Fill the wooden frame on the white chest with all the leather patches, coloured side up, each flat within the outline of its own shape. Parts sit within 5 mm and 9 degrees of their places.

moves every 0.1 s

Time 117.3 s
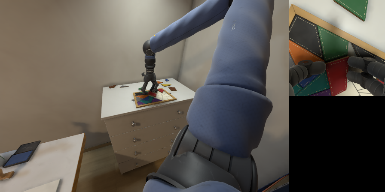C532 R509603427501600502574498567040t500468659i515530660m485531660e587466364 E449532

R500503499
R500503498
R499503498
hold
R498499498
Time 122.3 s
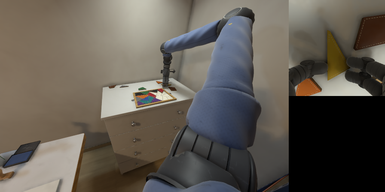C532 R550609474501600499487499401033t500471659i515527660m485526660e596490378 E449532

Rt500498500i500499500m500499500
Rt500500499i500498499m500498499
Rt500502498i500497499m500497499
Rt500505498i500495499m500495499
R501497498
R500492498m500495498
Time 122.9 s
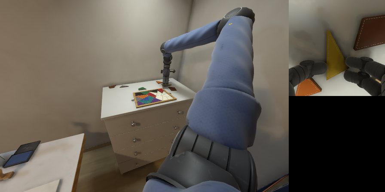C532 R550608474501600499487499401032t500471659i515526660m485525660e596490378 E449532

R499487497500499500500
R496483493500492500500
R493483487500483500500m500496498
R488485479500470500500
R484488472500460500500
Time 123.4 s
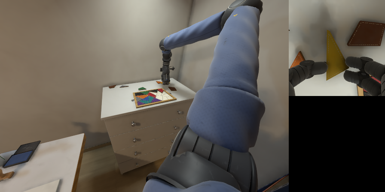C532 R546601468501600499519499402032t500471659i515525660m485524660e594482373 E449532

R481492469500454501500
R481496469500454501500
R481498469500454500500
R481499469499454500500
R481498469499454500500
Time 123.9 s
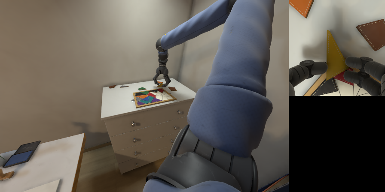C532 R537600454502600500582498443032t500471659i515525660m485524660e591470365 E449532

R481498469500454500500
R481498468500454501500
R481499468499454501500e503497494
R482499469499454500500e507502497
R483502471499456500500e513509501
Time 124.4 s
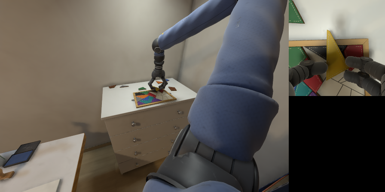C532 R526600437502600501595497532032t500471659i515525660m485524660e590463359 E449532

R485504475500463500500e510509503
R488506481499472501500
R493505488499483500500
R497503493500492500500
hold
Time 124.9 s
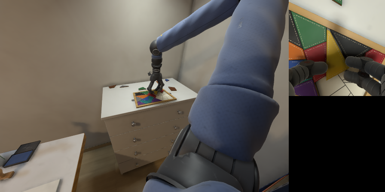C532 R522603430502600502577498564032t500471659i515525660m485524660e591464359 E449532

hold
R500498499
hold
hold
hold
R501499499500499500500
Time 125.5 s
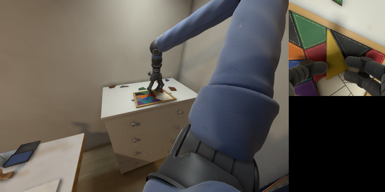C532 R522603430502600502577498564032t500471659i515525660m485524660e591464359 E449532

R502501499501497500500
R502503500502497500500
R501503499502498500500
R500503499
R499502499
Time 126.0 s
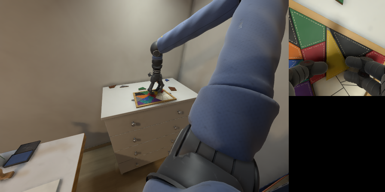C532 R522605430502600503575497567032t500471659i515525660m485524660e592464359 E449532

R497500500
R496499500
R496499500
hold
hold
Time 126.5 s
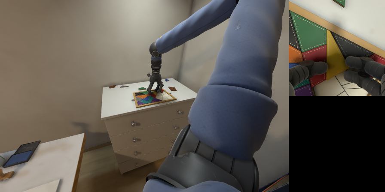C532 R521606431502600503575497567032t500471659i515525661m485525660e591465360 E449532

Ri500495497m500496499
hold
Rt500503499i500497499m500498500
Rt500501500i500500501m500500499
Rt500498500i500502501m500502500
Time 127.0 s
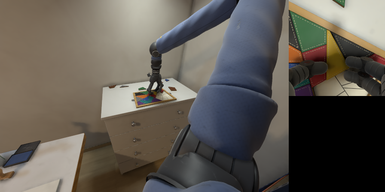C532 R521606431501600503575497567032t500471659i515526661m485525660e591465360 E449532

Rt500497500i500503500m500503500
Rt500495500i500504500m500504500
hold
hold
hold
R500496499t500498501
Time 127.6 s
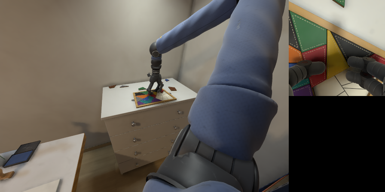C532 R521606431501600503575497567040t500466658i515530661m485529660e591465360 E449532

R500492499
R497487500500505500500t500501500i500501499m500501500
R490484502499513500500t500503499
R480485506498524501500
R471488511497536502500
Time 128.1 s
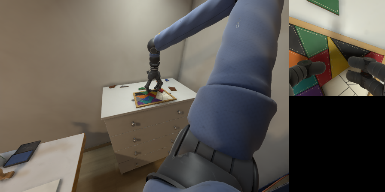C532 R516600433501600502586498551040t500467659i515530660m485530660e589464361 E449532

R465492514496544502500t500501500
R464496513497546503500
R464498512498546503500
R465498511498546504500
R464498511499547505500
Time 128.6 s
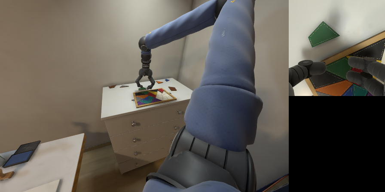C532 R498598440495600497596504471039t500468658i515530660m485530660e583474374 E449532

R466499510500545505500
R467499510501544504500
R466498510501545504500
R466498509502545504500e491521519
R466498510503544504500e489526522
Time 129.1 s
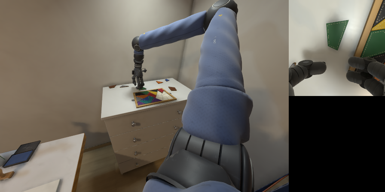C532 R479599446489599505542509410039t500468658i515530660m485530660e579484383 E449532

R466499511503544504500e481519520
R465499511503545503500e469506515
R464498510504544502500
R463498511505545502500
R463498512505545501500
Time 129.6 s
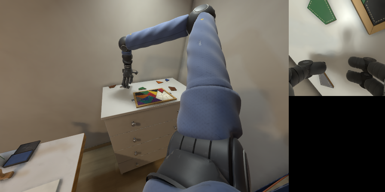C532 R461598453495598519463516409039t500468658i515530660m485530660e560485390 E449532

R462499513505545501500
R460499515505545500500
R460499517504538499500
R460499518504528499500
R461500519505517499500
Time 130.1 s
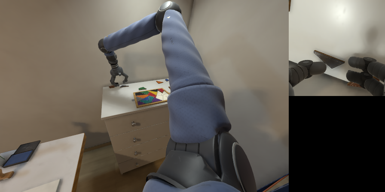C532 R441599463512596524413522457039t500468658i515530660m485530660e523482392 E449532

R462503519505509498500e442514502
R467505517504503498500
R475507513503500499500
R486505507
R494502503
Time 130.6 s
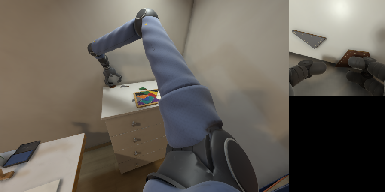C532 R427602471517595528410526465039t500468658i515530660m485530660e502488391 E449532

hold
R500499499501500500500
hold
R500498498
R501498498
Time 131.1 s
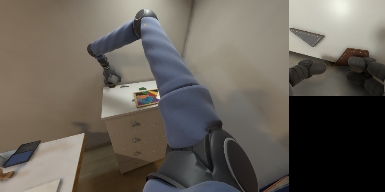C532 R426603472517594529410526465039t500468658i515530660m485530660e501488391 E449532

R502501498
R502503499
R501503499
R500502498
R501500495
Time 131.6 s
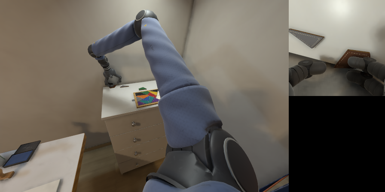C532 R426604472517594529410526465039t500468658i515530660m485530660e501489392 E449532

R503500493i500500501
R504500489
R505500485i500501502
R505499485
R504499488i500503502
